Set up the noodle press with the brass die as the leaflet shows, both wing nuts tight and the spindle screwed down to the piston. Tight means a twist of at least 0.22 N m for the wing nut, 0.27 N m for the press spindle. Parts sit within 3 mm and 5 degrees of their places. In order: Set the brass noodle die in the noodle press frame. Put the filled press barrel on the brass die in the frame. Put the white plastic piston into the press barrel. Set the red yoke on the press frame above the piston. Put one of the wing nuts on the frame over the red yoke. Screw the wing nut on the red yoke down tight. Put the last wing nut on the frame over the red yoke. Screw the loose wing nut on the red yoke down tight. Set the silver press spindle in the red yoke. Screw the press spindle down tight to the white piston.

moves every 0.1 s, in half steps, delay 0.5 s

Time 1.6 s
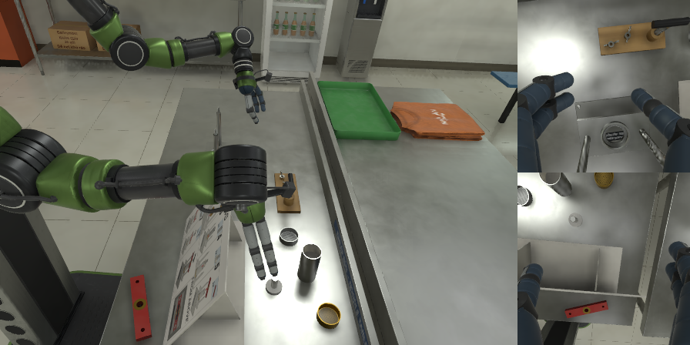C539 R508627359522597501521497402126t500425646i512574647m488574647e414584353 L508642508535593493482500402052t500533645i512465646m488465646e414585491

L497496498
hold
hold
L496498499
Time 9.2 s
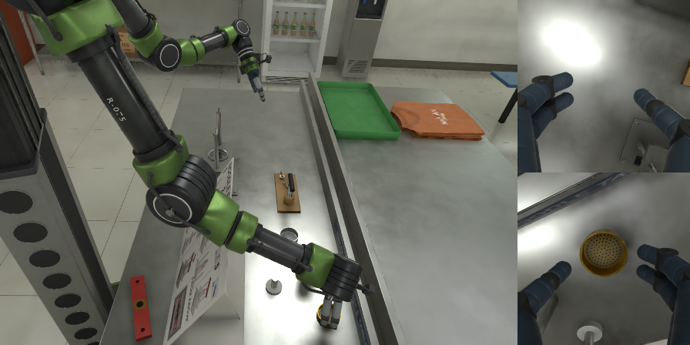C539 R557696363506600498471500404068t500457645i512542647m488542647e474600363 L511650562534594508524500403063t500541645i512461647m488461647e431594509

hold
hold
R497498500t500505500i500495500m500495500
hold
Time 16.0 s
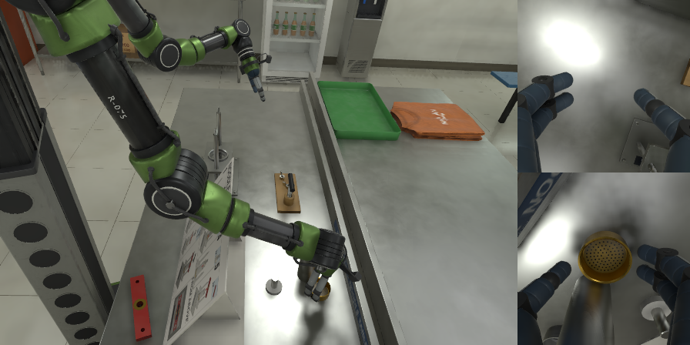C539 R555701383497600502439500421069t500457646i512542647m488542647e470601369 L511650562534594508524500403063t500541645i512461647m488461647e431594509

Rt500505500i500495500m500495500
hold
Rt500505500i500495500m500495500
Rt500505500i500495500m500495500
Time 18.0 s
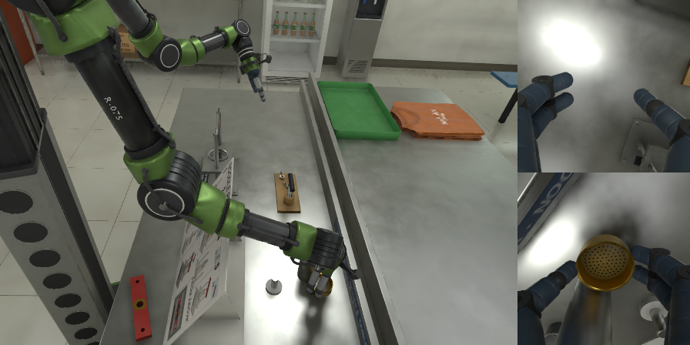C539 R556693382506600503442506419052t500465645i512535647m488535647e463604369 L511650562534594508523500403063t500541645i512461647m488461647e431594509

R470434578498470486500
R453450597497466490500
R443462610498466493500
R438472614499466494500
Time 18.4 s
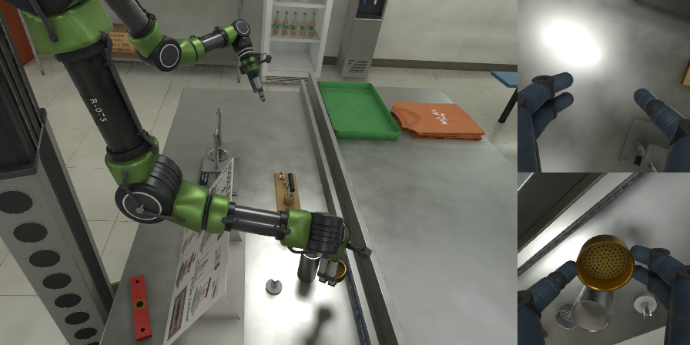C539 R560674382521598504455514412052t500465645i512535647m488535647e455605369 L511650562534594508524500403063t500541645i512461647m488461647e431594509

R434482615500466497500
R434488615501466498500
R434492615503466500500
R434494615503466500500
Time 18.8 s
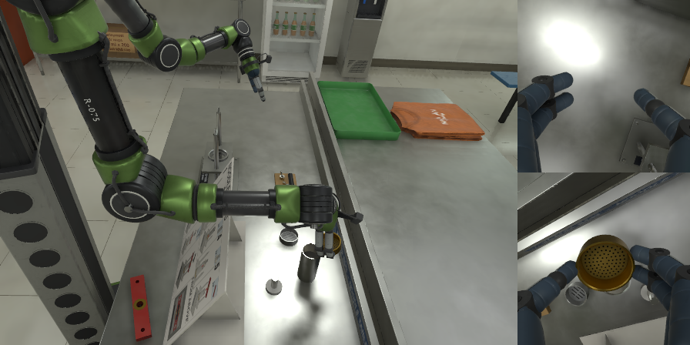C539 R553665398527596507474514405052t500465645i512535647m488535647e448606370 L511650563534594508524500403063t500541645i512461647m488461647e431594509

R432496617500466500500
R432500617500466500500
R432500617500466500500
R434502615502466501500
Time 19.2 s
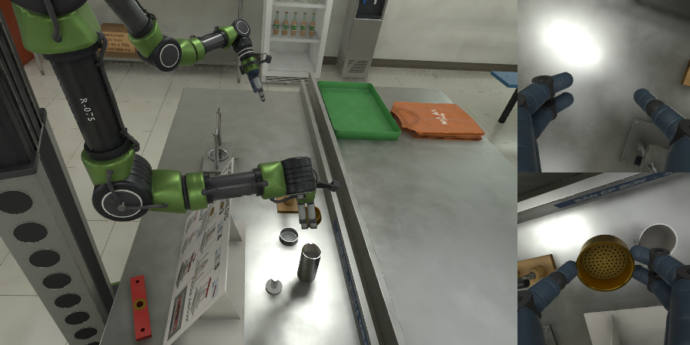C539 R542662418527596512494514401052t500465645i512535647m488535647e443606371 L511650563534594508524500403063t500541645i512461647m488461647e431594509

R434504615500466503500
R434506615499464502500
R429508615498464503500
R429508615498464503500
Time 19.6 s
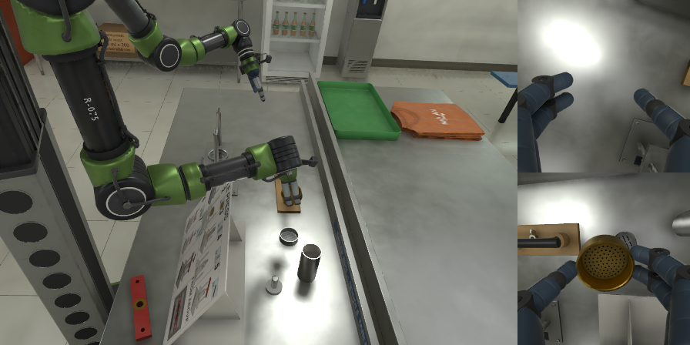C539 R531662438524596516514513402052t500465645i512535647m488535647e443606372 L511650563534594508524500403063t500541645i512461647m488461647e431594509

R426508612495464504500
R423510610494464505500
R418512606490464507500
R413514602488466509500
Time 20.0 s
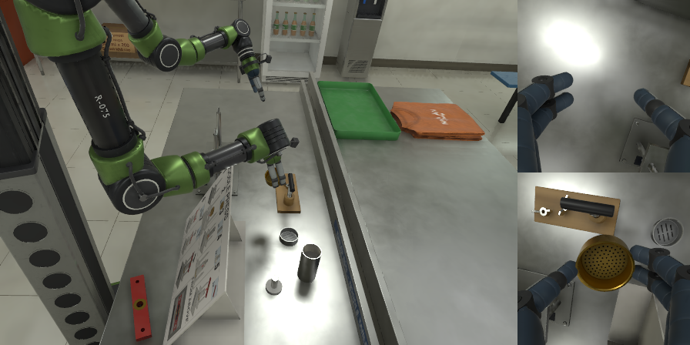C539 R519664458520596520533512407052t500465645i512535647m488535647e447606376 L511650563534594508524500403063t500541645i512461647m488461647e431594509

R408514596484468511500
R402516591481470511500
R396518582479472511500
R397518572477476513500
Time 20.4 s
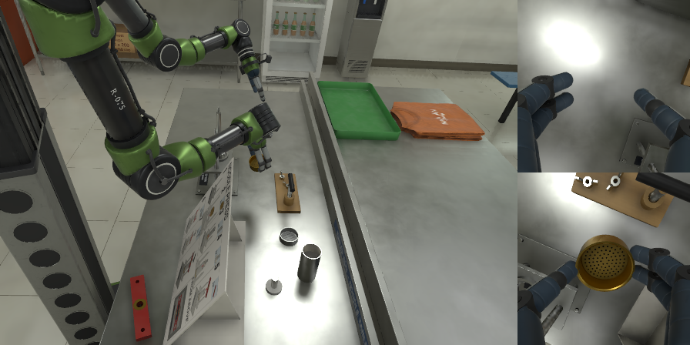C539 R506666478513597519552509415052t500465645i512535647m488535647e453604386 L511650563534594508524500403063t500541645i512461647m488461647e431594509

R406516556480482513500
R425512541484488511500
R450506522490494507500
hold
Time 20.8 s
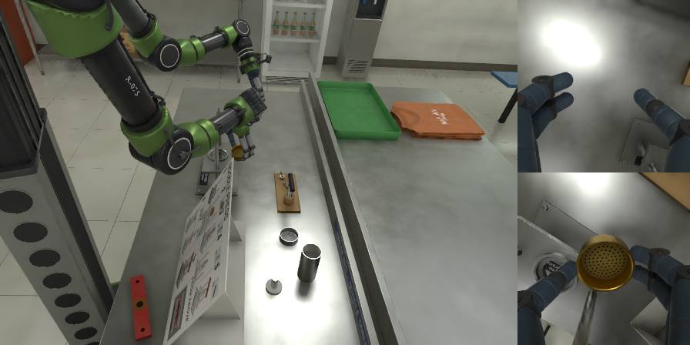C539 R490669494505599509567504425052t500465645i512535647m488535647e457599401 L511650563534594508524500403063t500541645i512461647m488461647e431594509

R490498500499498502500
R497498498
R498498499
hold
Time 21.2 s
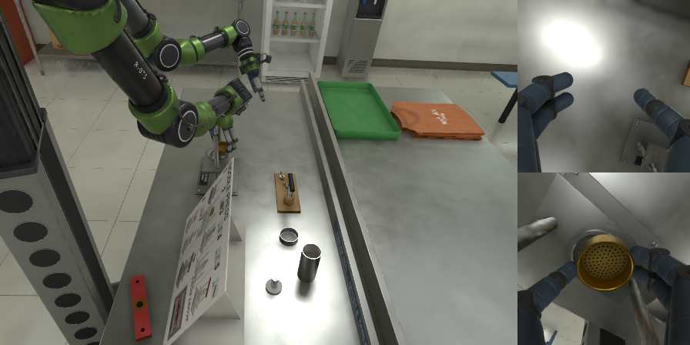C539 R476672502498600498573500431052t500465645i512535647m488535647e457594413 L511650563534594508524500403063t500541645i512461647m488461647e431594509

hold
R497502498
R497504498498500499500
R495508496
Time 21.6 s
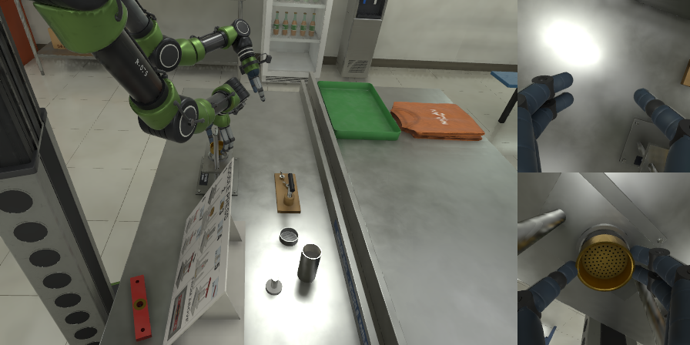C539 R475672503497600498573500432052t500465645i512535647m488535647e457593414 L511650563534594508523500403063t500541645i512461647m488461647e431594509

R495508496
R496510495500500497500
R498508496
R500510497
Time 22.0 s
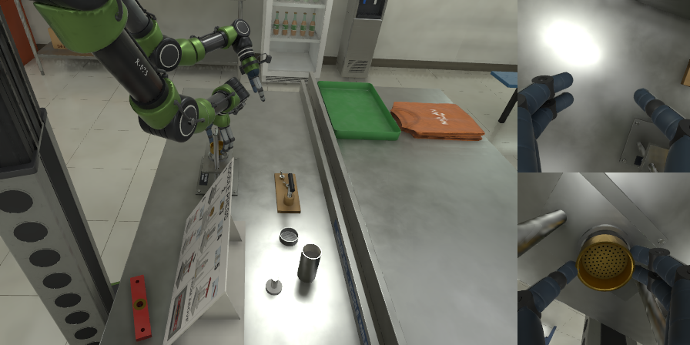C539 R475673503498600497573500432052t500465645i512535647m488535647e457593415 L511650563534594508524500403063t500541645i512461647m488461647e431594509

R498510499
R498510499
R498508499
R500508497
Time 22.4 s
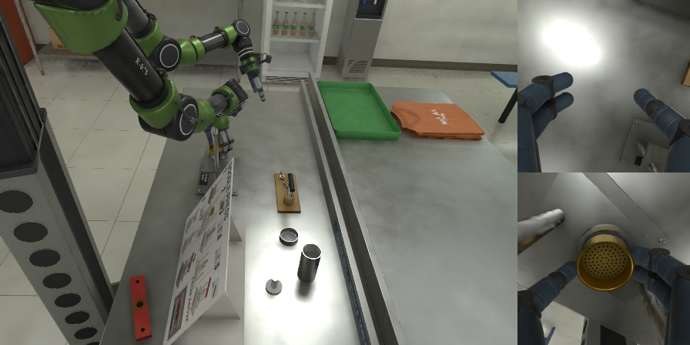C539 R474675502499600497573499432052t500465645i512535647m488535647e457593415 L511650563534594508524500403063t500541645i512461647m488461647e431594509

R500508497
R500508497
R498510496
R498496496
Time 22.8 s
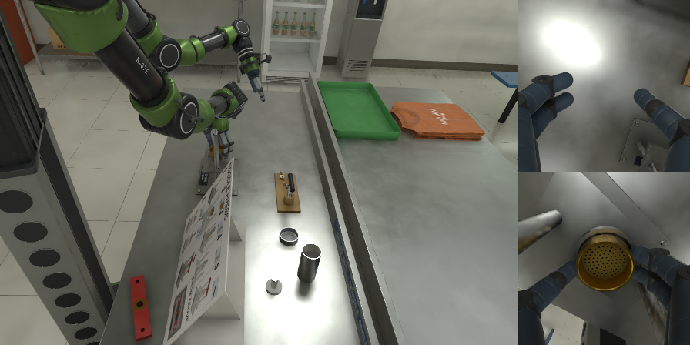C539 R474677503499600497573498432052t500465645i512535647m488535647e457592416 L511650563534594508524500403063t500541645i512461647m488461647e431594509

hold
hold
hold
hold
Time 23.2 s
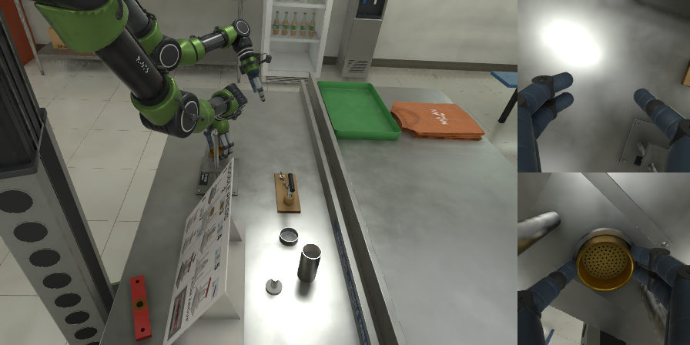C539 R474678503499600497573498432052t500465645i512535647m488535647e458592417 L511650563534593508523500403063t500541645i512461647m488461647e431594509

hold
Rt500506500i500494499m500494499 L500486490502496501500
Rt500501500i500499500m500499500 L505472484502492501500
Rt500499500i500501500m500501500 L512450474502484504500
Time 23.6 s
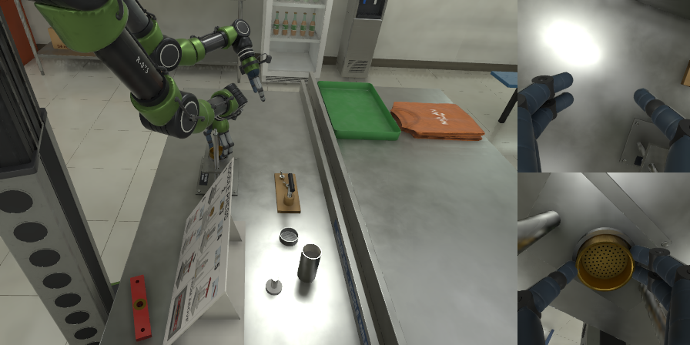C539 R474678503499600497573498432052t500465645i512535647m488535647e457592416 L511650563534594508524500403063t500541645i512461647m488461647e431594509

R498494499t500498500i500503500m500503500 L516430467502478504500
R500480497t500497500i500504500m500504500 L520412457501470506500
R500466497t500494500i500506500m500506500 L520402455499466504500
R504458495503500500500m500504500 L521402453496466505500
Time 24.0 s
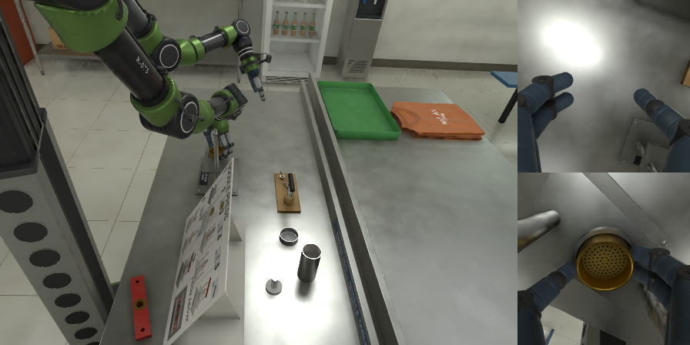C539 R474678502499600497573498432054t500464645i512535647m488536647e457592416 L511648562534594509525501403063t500541645i512461647m488461647e431594508

R513456493508498499500i500503500 L517408458495470504500
R539452482516498495500 L516426467493476502500
R565444475526496490500 L511446476496484502500
R585432465528496486500 L505470486
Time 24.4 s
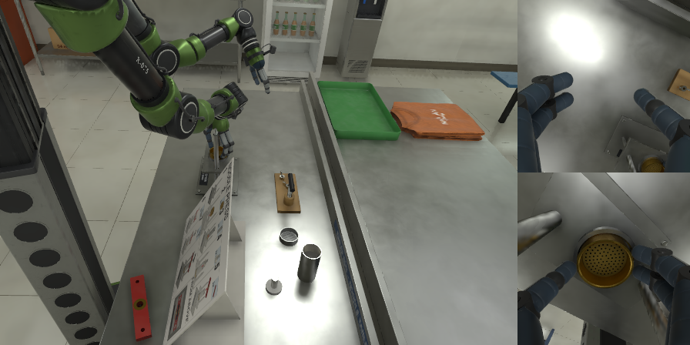C539 R474675503499600497573499432061t500461645i512539647m488540647e457593415 L514635556529594515540502408063t500541645i512461647m488461647e430596503

R596422458528496484500 L502486491500496500500
R600412456526498482500
R600408456521498483500
R599406457515498484500 L498498499
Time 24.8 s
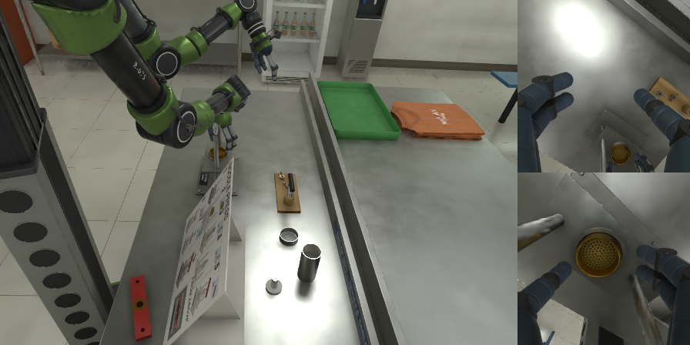C539 R480667501502600505574502433067t500457645i512541647m488542647e457596408 L517622550525596516554500416063t500541645i512461647m488461647e432596502

R596406458511496486500
R597406459508498486500
R597406459504498488500
R596408461503498490500
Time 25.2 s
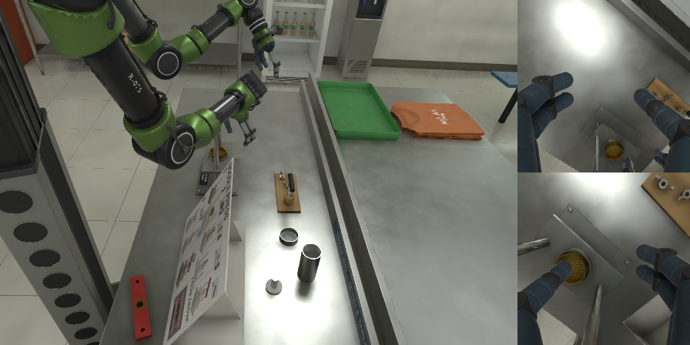C539 R497653495511597521576506435067t500457645i512541647m488542647e457600398 L518620550524596517556500417063t500541645i512461647m488461647e433596501

R591414461501500493500
R574428469499500494500
R554448476
R529470485
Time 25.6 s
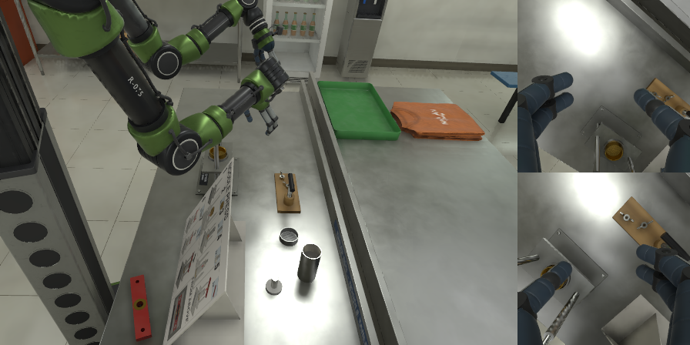C539 R514637488518595527577504436067t500457645i512541647m488542647e462600397 L518620550524596517555500417063t500541645i512461647m488461647e433596502

hold
R501494496
hold
hold
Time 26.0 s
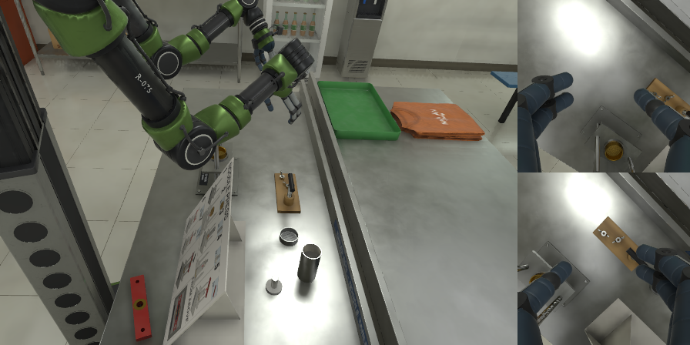C539 R528624483521594528577501437067t500457645i512541647m488542647e470597399 L518620550524596517555500417063t500541645i512461647m488461647e433596501

hold
hold
hold
hold
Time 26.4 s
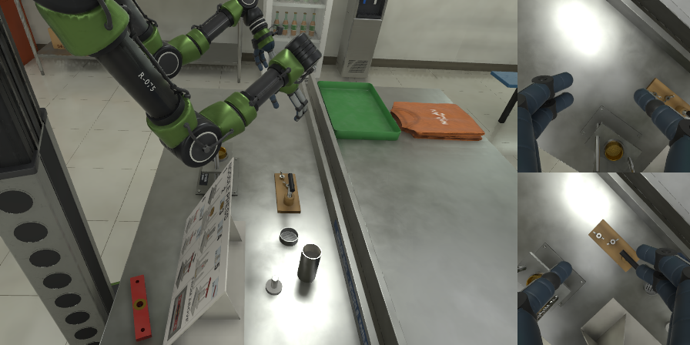C539 R530623482521594527577501437067t500457645i512541647m488542647e471596399 L518620550524596517555500417063t500541645i512461647m488461647e433596501

hold
R499498494 B498500498
B493499491
R498498496501500498500 B486499482
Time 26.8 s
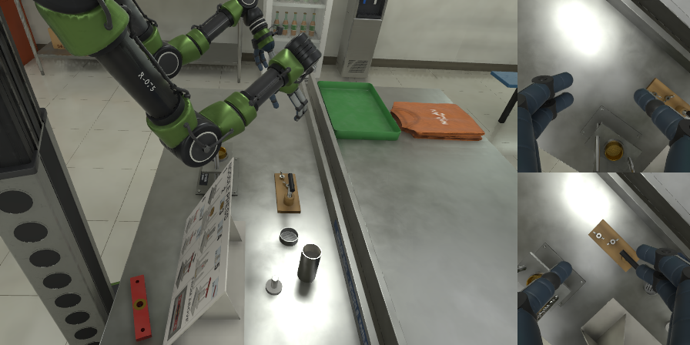C539 R530623482521594527577501437067t500457645i512541647m488542647e471596399 L518620550524596517555500417063t500541645i512461647m488461647e433596501

B478498472
B470498462
B464498454
B458498446
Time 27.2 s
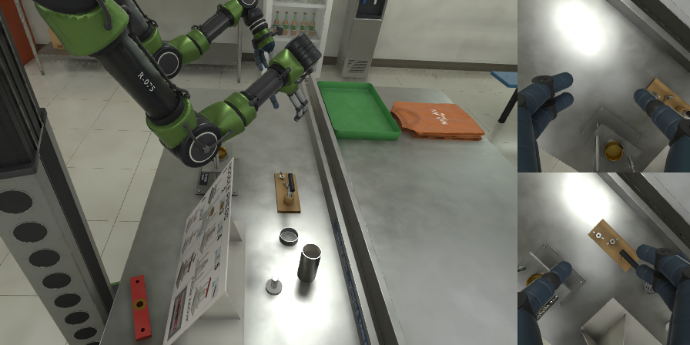C539 R530623480522594527577501436067t500457645i512541647m488542647e469596398 L518621548525596516555500416063t500541645i512461647m488461647e433596501

B452498439
B447498433
B444498427
B440498423
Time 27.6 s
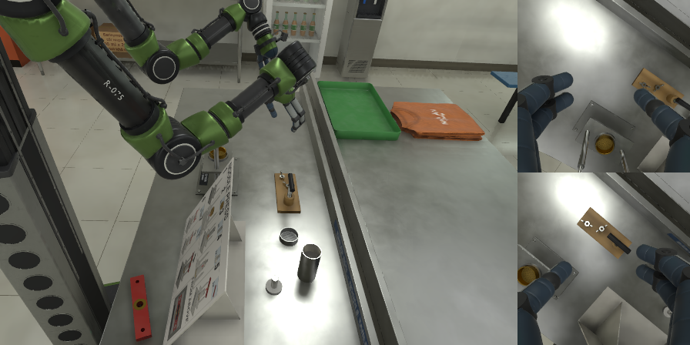C539 R525623461525594525569501428067t500457645i512541647m488542647e456596386 L521620530526596514545500411063t500541645i512461647m488461647e430596492

B438499421
B437499419
B437499418
R499500502 B437498419
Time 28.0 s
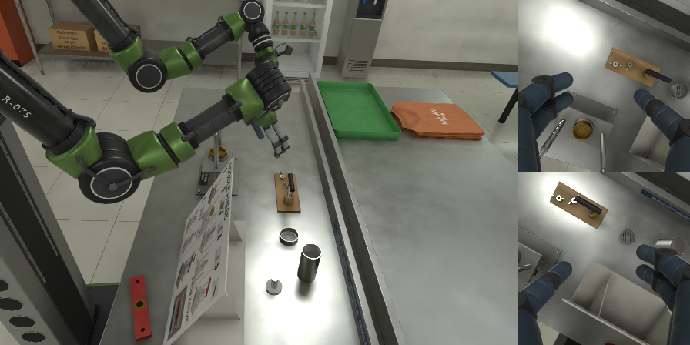C539 R511623428529594519554501416067t500457645i512541647m488542647e428596367 L521620496528596508527500404063t500541645i512461647m488461647e424596477

B438498422
B441498425
B445499429
B450499435
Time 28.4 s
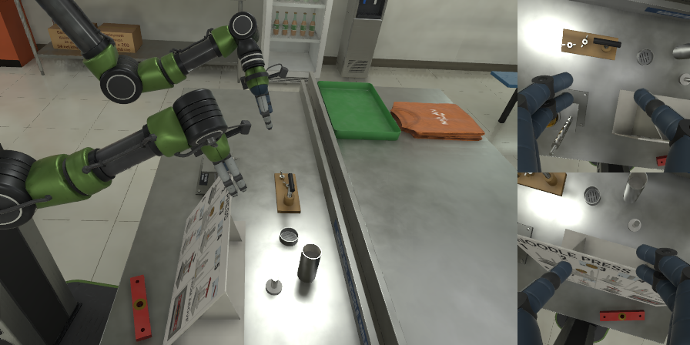C539 R485623392533594512532501405067t500457645i512541647m488542647e391596353 L511620456530596501503500400063t500541645i512461647m488461647e413596460

B454498441
B460498449
B467498457
B474498466
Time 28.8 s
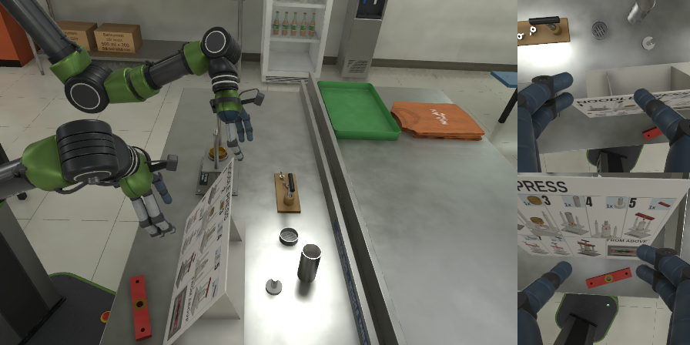C539 R454623365535594504510501400067t500457645i512541647m488542647e353596349 L493620421529596495480501402063t500541645i512461647m488461647e399596448

B480498475
B488499484
hold
B505504499
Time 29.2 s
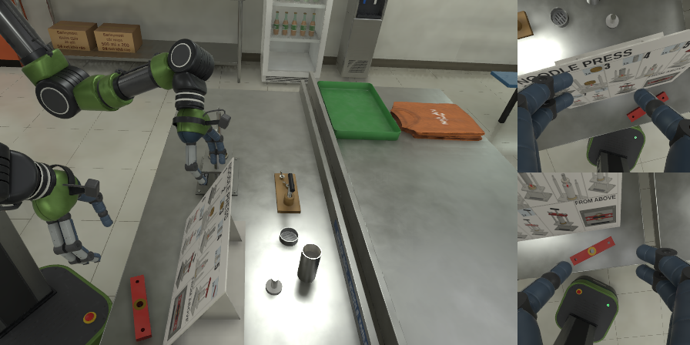C539 R429623351535594499494501400067t500457645i512541647m488542647e327596350 L477620401528595490465500406063t500541645i512461647m488461647e389596441

B514511501
B523518501
B531524500
B538529500
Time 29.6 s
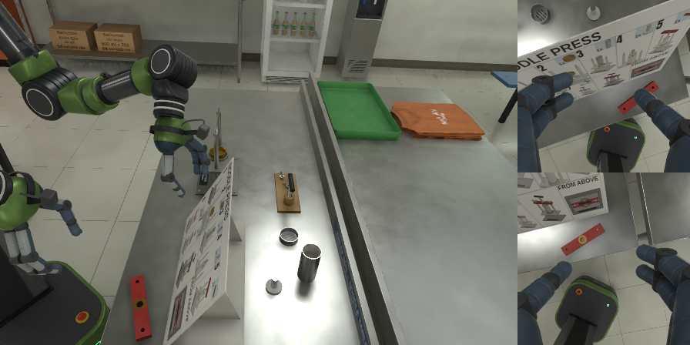C539 R420623347535593497489501401067t500457645i512541647m488542647e319596352 L470620394527595488460500408063t500541645i512461647m488461647e385596439

B543533500
B547536500
B550539500
B551539500
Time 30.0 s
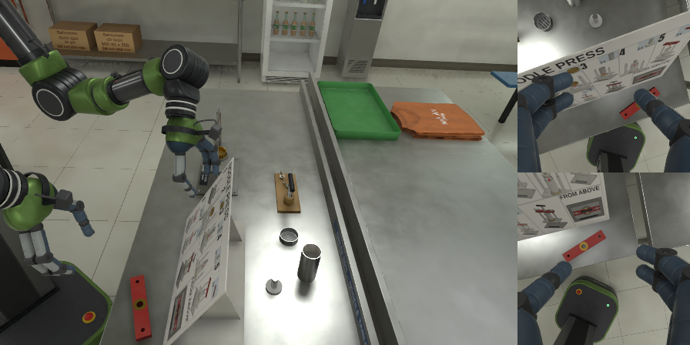C539 R431623347535593497489501401067t500457645i512541647m488542647e330596352 L482620394528595489460501408063t500541645i512461647m488461647e396596439

B550538500
B547536500
B543533500
B537529500
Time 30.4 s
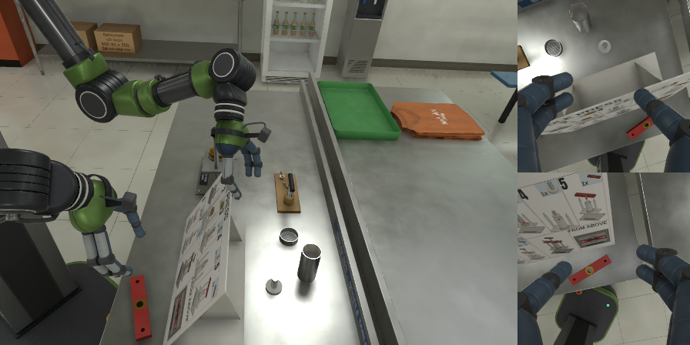C539 R457623348535594497489501401067t500457645i512541647m488542647e355596353 L508620395527596488460500408063t500541645i512461647m488461647e421596440

B530523500
B522517500
B513510500
hold
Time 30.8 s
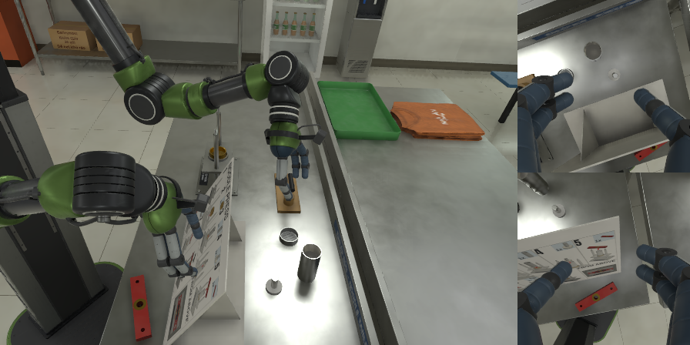C539 R484623348535594497489500401067t500457645i512541647m488542647e381596353 L534621395527596488460500408063t500541645i512461647m488461647e446596440

hold
L493510499 B500500500
L497532500498498499500
L504568501497494498500
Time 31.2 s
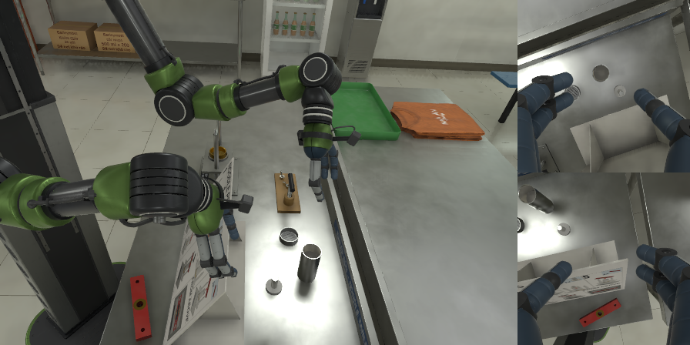C539 R496623348535594497489500401067t500457645i512541647m488542647e393596353 L547621396527596488460500408063t500541645i512461647m488461647e459596441

L506594502497492498500
L502612501497490498500
L496620502497488498500
L494622501498488499500
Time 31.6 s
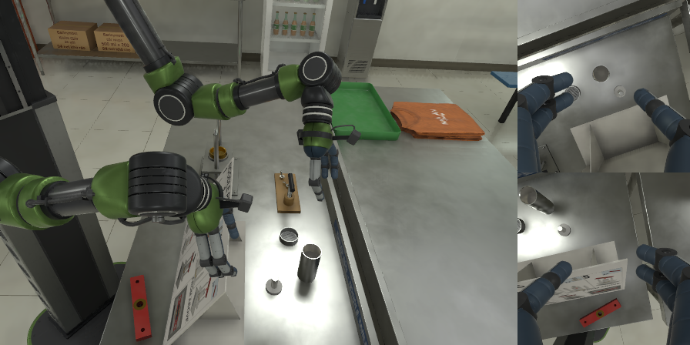C539 R495622348535593497489501401067t500457645i512541647m488542647e394596353 L545622395528595488460500408063t500541645i512461647m488461647e459596441

L494624501500486500500
L496622499502486501500
L496614499502486501500
L496592499502488501500
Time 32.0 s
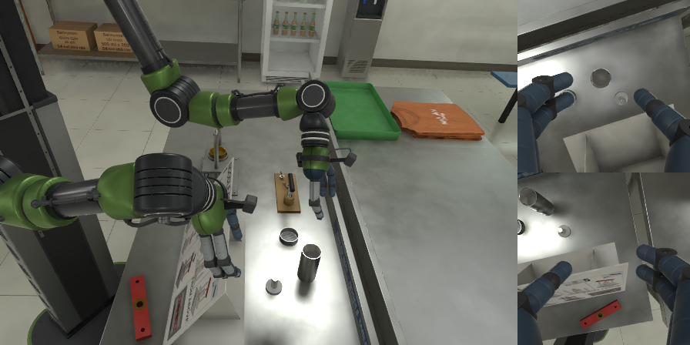C539 R496623348535594497489500401067t500457645i512541647m488542647e394596353 L547640396529595488465499406063t500541645i512461647m488461647e454599442

L496564499503492500500
L496534499
hold
hold
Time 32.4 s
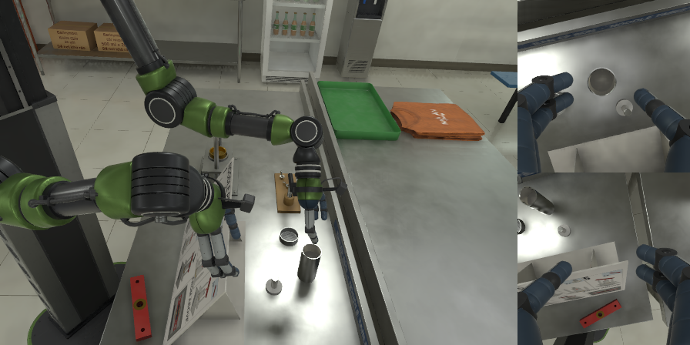C539 R496623348535594497489501401067t500457645i512541647m488542647e394596353 L547661396529595491473499404063t500541645i512461647m488461647e453599442

hold
L497498500
hold
L497504500500496500500
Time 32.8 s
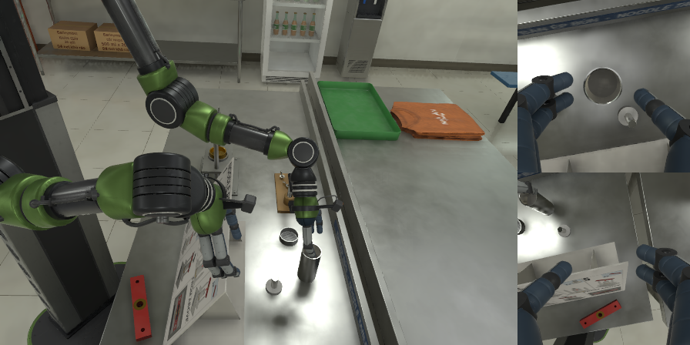C539 R496623348535594497489501401067t500457645i512541647m488542647e394596353 L546670396529596493477500403063t500541645i512461647m488461647e453599442

L498512499500492500500
L498522499500488500500
L498528499500486500500
L498534499500488500500
